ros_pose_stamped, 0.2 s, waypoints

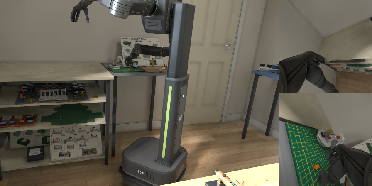R 413 -209 839, 4 -22 -97, 97 -21 9, 17, tips 14 18 90, 14 60 91, 5 36 62, -8 34 55, -18 33 50. L 380 402 1196, 0 0 -100, -100 0 0, 81, tips 13 10 103, 18 -89 104, 3 -90 105, -11 -90 102, -24 -88 86. Base. Camera -635 1472 1205, 46 -84 -29, -86 -50 6
right_pose: {position: {x: 0.4131, y: -0.2090, z: 0.8393}, orientation: {x: 0.775, y: 0.622, z: -0.054, w: 0.098}}
right_gripper: {position: 0.0174}
right_thumb: {thumb_x: 0.0136, thumb_y: 0.0184, thumb_z: 0.0902}
right_index: {index_x: 0.0139, index_y: 0.0604, index_z: 0.0912}
right_middle: {middle_x: 0.0053, middle_y: 0.0365, middle_z: 0.0618}
right_ring: {ring_x: -0.0080, ring_y: 0.0338, ring_z: 0.0553}
right_little: {little_x: -0.0180, little_y: 0.0326, little_z: 0.0501}
left_pose: {position: {x: 0.3797, y: 0.4025, z: 1.1956}, orientation: {x: 0.707, y: -0.708, z: 0.000, w: 0.001}}
left_gripper: {position: 0.0806}
left_thumb: {thumb_x: 0.0126, thumb_y: 0.0104, thumb_z: 0.1033}
left_index: {index_x: 0.0177, index_y: -0.0891, index_z: 0.1042}
left_middle: {middle_x: 0.0033, middle_y: -0.0896, middle_z: 0.1052}
left_ring: {ring_x: -0.0105, ring_y: -0.0901, ring_z: 0.1021}
left_little: {little_x: -0.0236, little_y: -0.0879, little_z: 0.0857}
base: {forward: 0.0000, left: 0.0000, turn_left: 0.000}

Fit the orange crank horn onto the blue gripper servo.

right_pose: {position: {x: 0.4134, y: -0.2092, z: 0.8348}, orientation: {x: 0.870, y: 0.487, z: -0.047, w: 0.055}}
right_gripper: {position: 0.0208}
right_thumb: {thumb_x: 0.0135, thumb_y: 0.0160, thumb_z: 0.0908}
right_index: {index_x: 0.0134, index_y: 0.0627, index_z: 0.0918}
right_middle: {middle_x: 0.0053, middle_y: 0.0366, middle_z: 0.0623}
right_ring: {ring_x: -0.0081, ring_y: 0.0339, ring_z: 0.0558}
right_little: {little_x: -0.0179, little_y: 0.0327, little_z: 0.0505}
